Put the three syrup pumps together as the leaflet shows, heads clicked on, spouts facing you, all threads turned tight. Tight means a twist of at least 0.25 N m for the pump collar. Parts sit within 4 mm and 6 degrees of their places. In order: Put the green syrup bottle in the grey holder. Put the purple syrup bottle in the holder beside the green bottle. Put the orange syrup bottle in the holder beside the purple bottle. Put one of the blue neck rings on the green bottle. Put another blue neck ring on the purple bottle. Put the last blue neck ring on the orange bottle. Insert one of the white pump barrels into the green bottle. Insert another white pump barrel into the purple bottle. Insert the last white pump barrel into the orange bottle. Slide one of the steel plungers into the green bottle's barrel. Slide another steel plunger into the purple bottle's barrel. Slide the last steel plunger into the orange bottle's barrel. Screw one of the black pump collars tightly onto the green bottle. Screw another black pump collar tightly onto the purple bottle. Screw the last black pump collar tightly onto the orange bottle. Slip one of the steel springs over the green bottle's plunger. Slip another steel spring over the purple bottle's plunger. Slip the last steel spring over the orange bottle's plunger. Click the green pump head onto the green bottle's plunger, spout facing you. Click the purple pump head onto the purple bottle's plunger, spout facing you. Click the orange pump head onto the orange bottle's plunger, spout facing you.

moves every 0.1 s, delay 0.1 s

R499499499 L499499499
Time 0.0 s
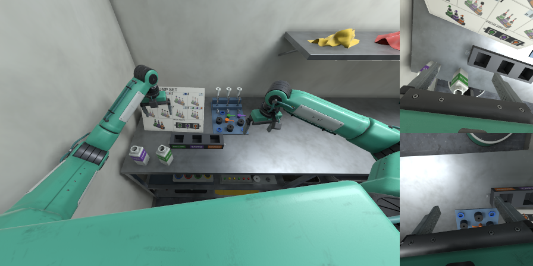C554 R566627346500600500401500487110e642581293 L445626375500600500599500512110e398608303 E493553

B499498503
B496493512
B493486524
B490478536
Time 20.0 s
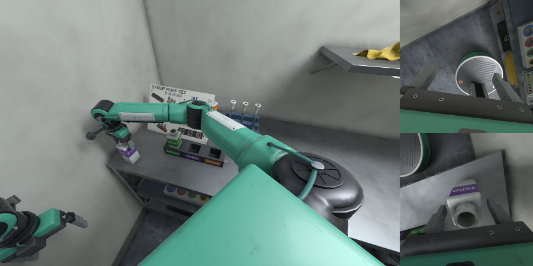C545 R405632358500600500409500541082e499579358 L393629266500600501577500564110e355593183 E460544

R502504499
hold
R501499500
R501498500500500500472
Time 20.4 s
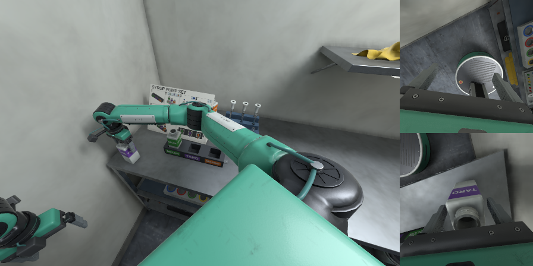C545 R405634358500600500409500541082e499581358 L393629266500600501577500563110e355593183 E460544

hold
hold
hold
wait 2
R505490499
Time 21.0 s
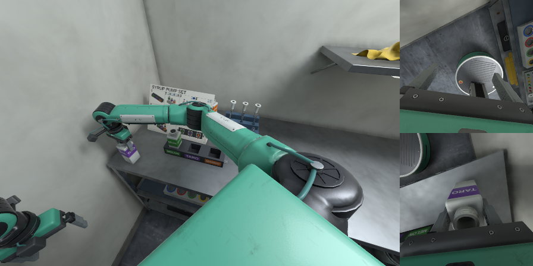C545 R405633358500600500409500541058e499580358 L393629266500600501577500564110e355593183 E460544

R511480497
R527473492
R543471487500499500500
R555472486500498500500
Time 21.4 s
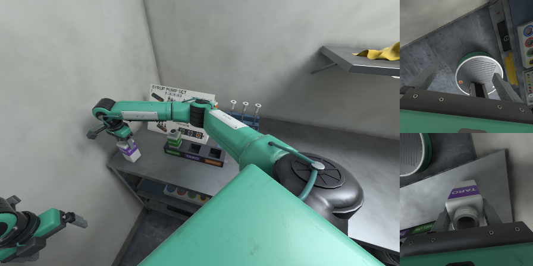C545 R410627357500600500409500541058e504578361 L394629266500600501577500563110e356593183 E460544

R561476486499498500500
R564481487499498499500
R565484488499497499500
R565486489499497499500
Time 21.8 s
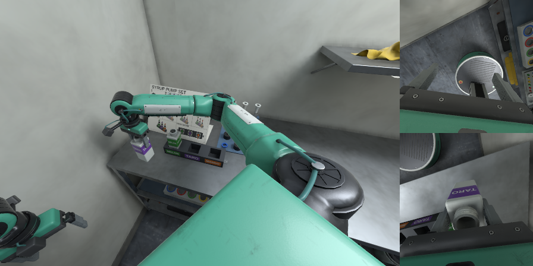C545 R434617351500600500408499538058e525576368 L393629266500600501577500564110e355593183 E460544

R566488492500497499500
R566489499500496499500
R565490507499496499500
R561492518499497500500
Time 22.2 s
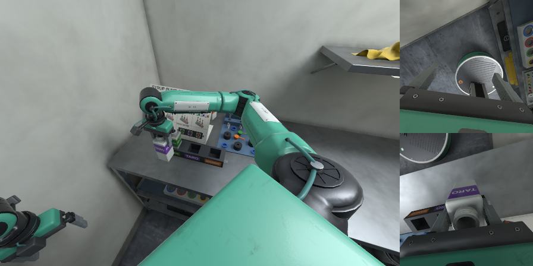C545 R461612349500600501406500534058e550574370 L393629266500600501577500564110e355593183 E460544

R556495529500497500500
R549501535500497499500
R540506534500498499500
R525511523
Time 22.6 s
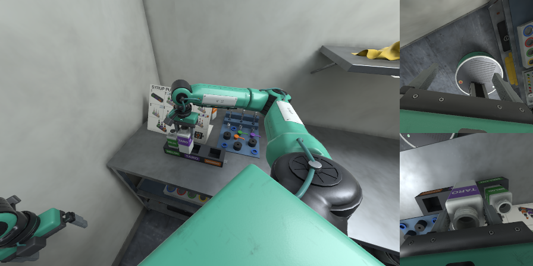C545 R484610360500600500404500529058e576571366 L393629267500600501577500564110e355593183 E460544

R513514511
R505510503
hold
hold
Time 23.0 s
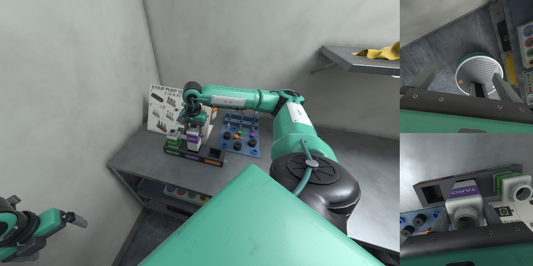C545 R491616366500600500404500528058e584571363 L393629267500600500577500564110e355593183 E460544

hold
hold
R499499499
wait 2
R500498498
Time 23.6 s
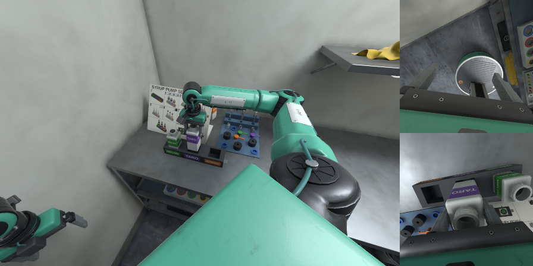C545 R491616366500600500404500528058e584571363 L393629267500600500577500563110e355593183 E460544

hold
hold
R500503500500499500500
R500507500
